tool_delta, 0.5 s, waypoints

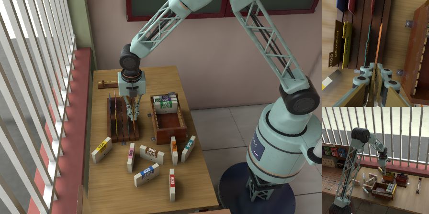R -111 1007 995, -1 100 0, 99 1 14, 1. Base. Camera 1156, 2 69 72, 100 -2 0

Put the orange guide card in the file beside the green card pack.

R520549436499502463499 B500500500
